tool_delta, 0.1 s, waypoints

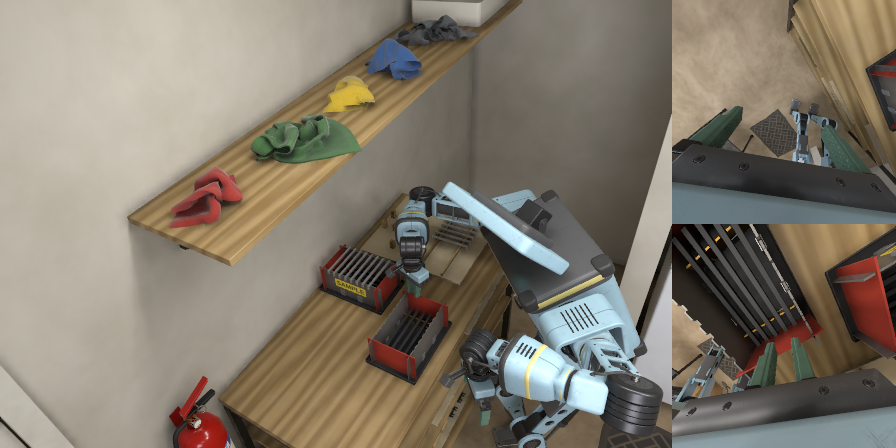R 97 1303 1234, 1 100 0, -60 1 80, 21. L 198 1190 733, 0 100 0, -11 0 99, 110. Base. Camera 2275, -8 62 78, 99 14 0

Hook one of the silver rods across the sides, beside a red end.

R433541503500500527500 L501500500500500500500 B500500500
